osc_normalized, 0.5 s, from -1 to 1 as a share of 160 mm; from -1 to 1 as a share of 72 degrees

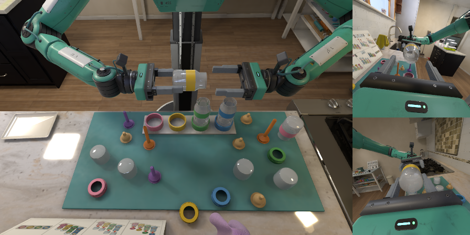R 479 -35 275, 0 100 1, 100 0 0, 58. L 479 79 277, 0 -100 2, -100 0 0, 84. Base. Camera 905 -28 668, -60 -3 -80, -2 100 -2

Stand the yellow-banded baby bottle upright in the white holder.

[-0.001, 0.002, 0.000, 0.000, 0.000, 0.000, 0.12, -0.013, -0.234, -0.007, 0.000, 0.000, 0.007, -0.54, 0.000, 0.000, 0.000]
